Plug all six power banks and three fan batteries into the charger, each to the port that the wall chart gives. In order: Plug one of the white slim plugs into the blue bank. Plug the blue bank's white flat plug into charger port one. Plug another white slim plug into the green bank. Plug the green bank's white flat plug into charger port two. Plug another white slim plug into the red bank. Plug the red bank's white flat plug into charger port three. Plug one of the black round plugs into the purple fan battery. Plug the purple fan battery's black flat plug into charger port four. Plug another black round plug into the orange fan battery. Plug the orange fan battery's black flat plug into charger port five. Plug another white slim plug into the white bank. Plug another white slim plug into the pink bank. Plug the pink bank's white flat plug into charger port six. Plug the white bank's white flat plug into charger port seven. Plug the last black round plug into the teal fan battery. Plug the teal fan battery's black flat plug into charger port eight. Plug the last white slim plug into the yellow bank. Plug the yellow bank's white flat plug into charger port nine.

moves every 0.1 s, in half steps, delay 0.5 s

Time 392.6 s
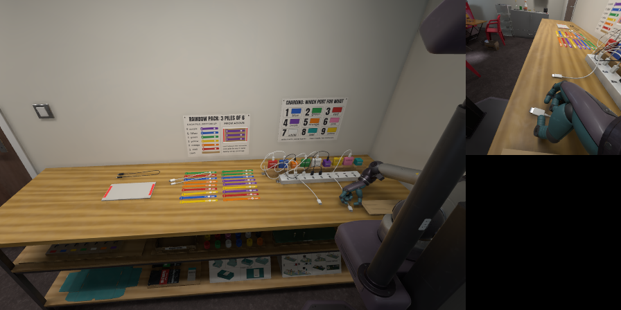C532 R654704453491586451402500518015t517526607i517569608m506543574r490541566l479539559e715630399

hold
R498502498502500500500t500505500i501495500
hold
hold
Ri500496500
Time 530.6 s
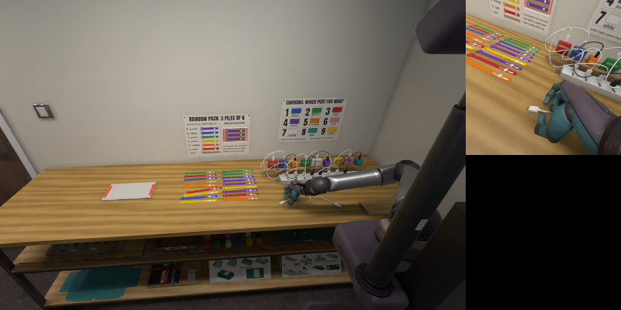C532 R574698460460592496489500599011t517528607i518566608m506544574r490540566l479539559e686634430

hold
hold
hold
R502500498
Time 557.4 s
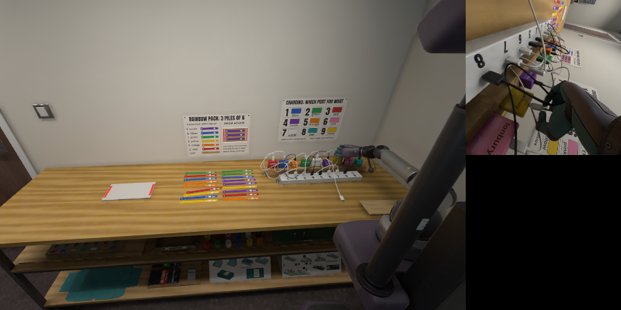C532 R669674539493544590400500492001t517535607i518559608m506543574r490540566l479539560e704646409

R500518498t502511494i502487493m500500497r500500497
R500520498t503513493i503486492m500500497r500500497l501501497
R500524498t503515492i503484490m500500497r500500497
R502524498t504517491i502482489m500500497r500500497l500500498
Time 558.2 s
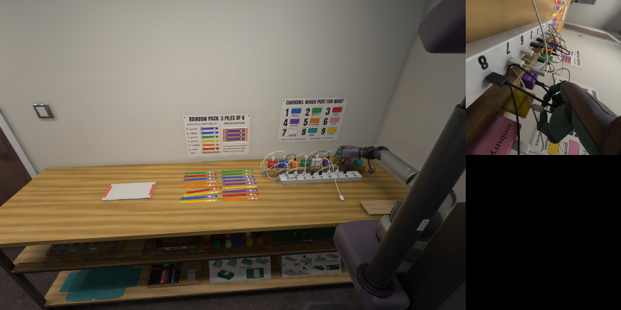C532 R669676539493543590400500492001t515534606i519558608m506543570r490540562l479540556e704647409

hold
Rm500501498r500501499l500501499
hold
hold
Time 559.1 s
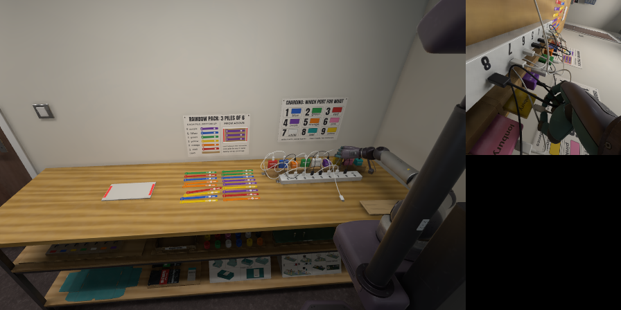C532 R669676539493544590400500492001t514534606i519557608m506544563r490542557l478541551e704648409

R500520494
R500520498
R500520500
R500518504
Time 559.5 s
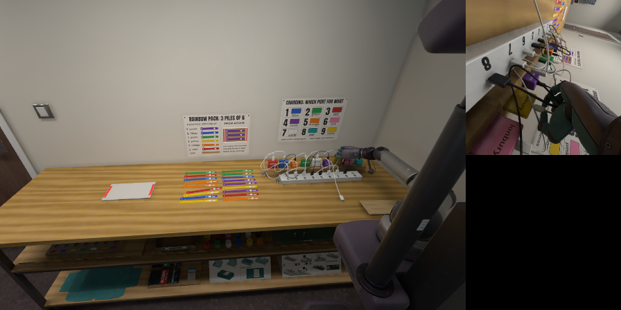C532 R669677538493544590400500492002t514534606i519557609m506545563r490542556l478542551e704648408

R499518508
R499516510
R499514510
R499516510
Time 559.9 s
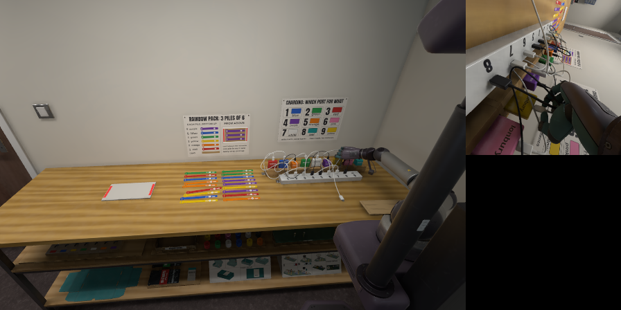C532 R669677538493543590400500492002t513535606i519558609m506545563r490542556l478542551e704648408

R500514506
R502502500
R502490494
R501488492
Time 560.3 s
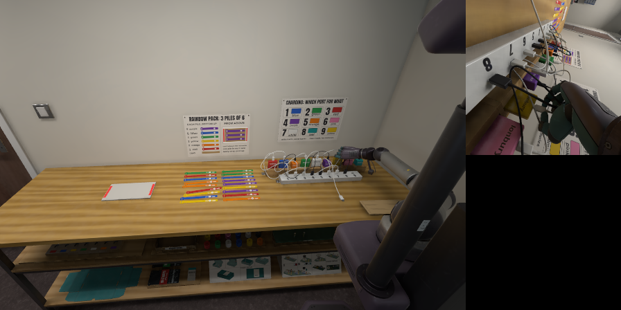C532 R669677539493543590400500492002t513535606i519558609m506545563r490542556l478542551e704648409

hold
Rt504518490i503482488r500501499
Rt503514493i502486491m500500499l500501499
Rt503509496i502489494
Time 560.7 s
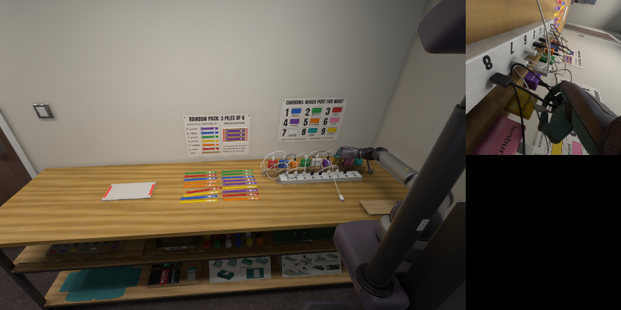C532 R669678539493544589400500492002t514535606i519558609m506545563r490542556l478542551e703648410

hold
Rt502510495
Rt502513494i499487492m500500501
Rt502514492i499485490l500499501
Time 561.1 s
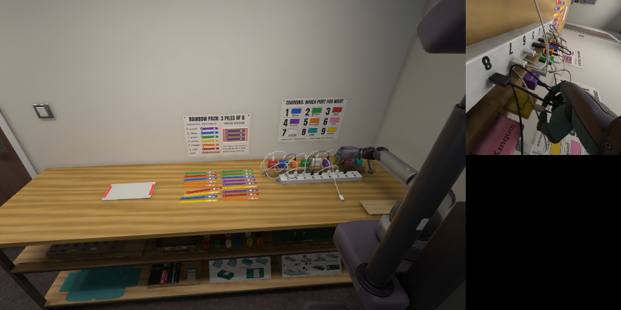C532 R669677539493544590400500492002t516534606i519557609m506545563r490543556l478542551e704648409

Rt501507497i499491495
Rt501500500i501500500m500500499l500501500
Rt501497500i502502500l500501499
Rt501495501i502504500
Rt500489500i500512499m500499503r500499502l500500501
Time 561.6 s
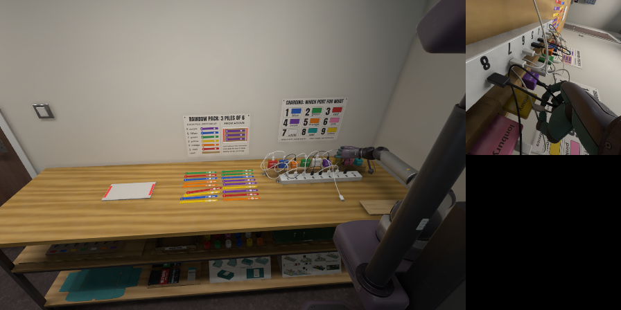C532 R669677539493544590400500492002t517534606i522557609m506545562r490543555l478543550e704648409

Rt500492500i497511499m500498507r500496504l501498504
Rt500497499i496507498m500499509r500499505l501497506
Ri497501499m500499507r500499503l501497506
Rt500502500i497499500m500500505r500500506
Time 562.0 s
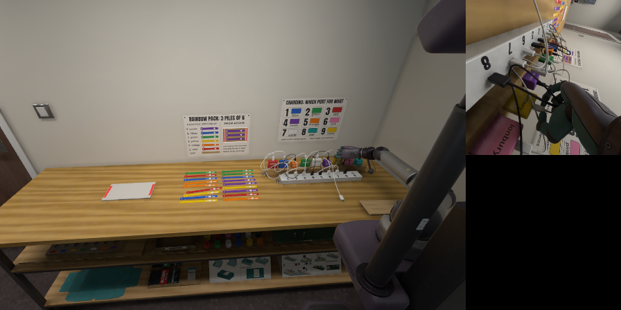C532 R669677539493544590400500492004t517533607i522559610m506545562r490543555l477543550e704648408

Rm500500503
R500494494i499499500r500500504l501500502
R499488484m500500501r500500502
R500476470498500500500
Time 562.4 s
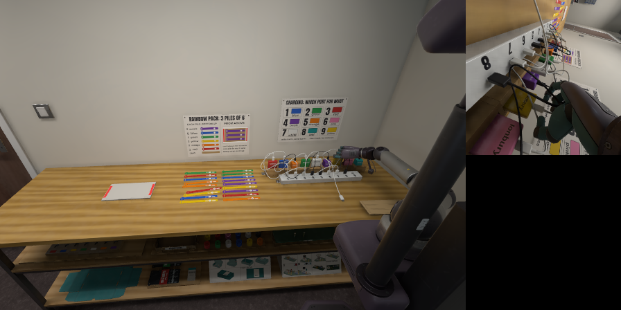C532 R669677539493544590400500492017t517524607i520570608m506543568r490540559l478541554e704648409

R500462456492500501500l500500501
R499442440480500500500
R496422420464500497500
R489420411448502496500
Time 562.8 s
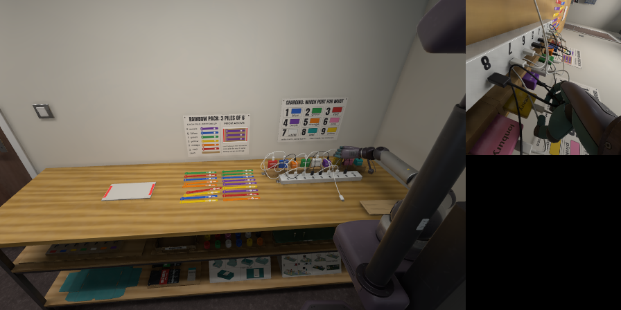C532 R669676539493544590400500492015t517526607i517569608m506543573r490540565l478539558e704648408

R481436411435504495500
R473458418425506496500
R468478428421506494500
R465492435421506494500
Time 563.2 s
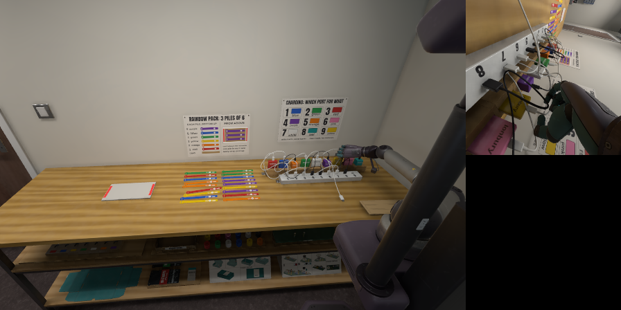C532 R669672533493547588400500492015t517526607i517568608m506543574r490540566l478539559e708643404

R463506437421506496500
R463518439421506496500
R463534439420508498500
R463548441420508498500
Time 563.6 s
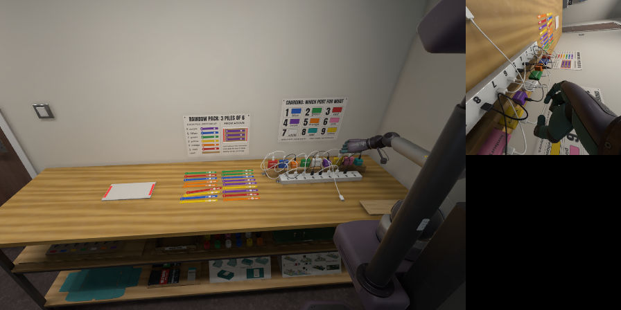C532 R667662519495572569400500494015t517526607i517568608m506543574r490540566l478539560e713622401

R463562441420506498500
R463572441422506500500
R463580441422506500500
R467578444428506500500
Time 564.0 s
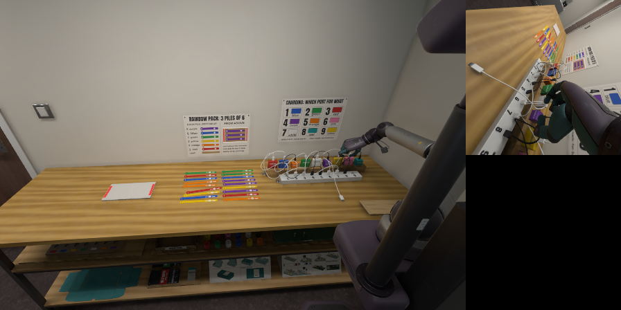C532 R662663507499595533400500497015t517526607i517568608m506543574r490540566l478539560e707609409

R472570450438504501500
R479550464454502502500
R488530477472502500500
hold
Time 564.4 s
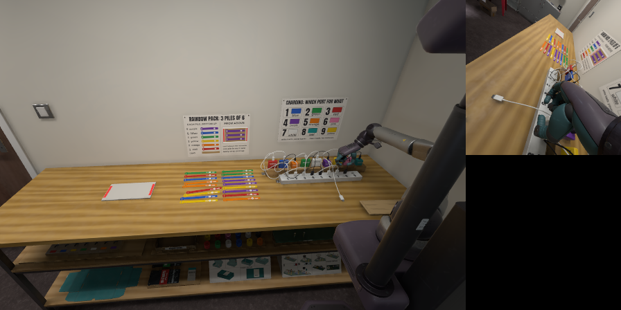C532 R656673497500599489400500501015t517526607i517568608m506543574r490540566l478539560e698610419

hold
hold
hold
hold
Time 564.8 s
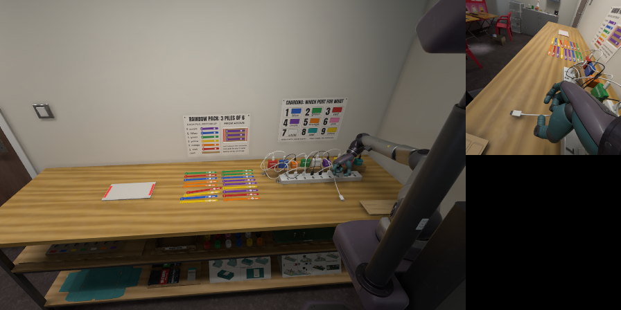C532 R651684487498589455400500504015t517526607i517568608m506543574r490540566l478539560e691619428

R499504488512496505500
R500512476523494510500
R501522458537490517500e579516429
R502530446550488524500
R501536440557486530500e597548388
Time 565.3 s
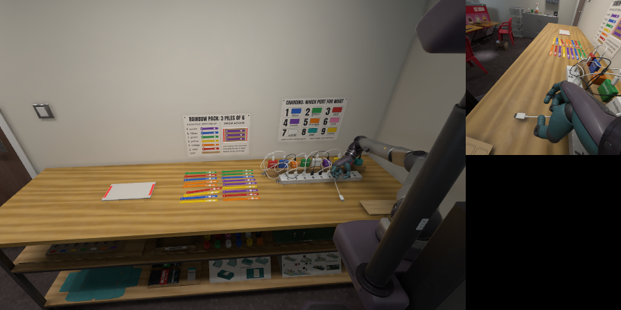C532 R651686486498586450400500504015t517526607i517568608m506543574r490540566l478539560e689621429

R501540440559488531500e589560381
R500550444553492530500
R500562454544494527500
R499564468530496518500
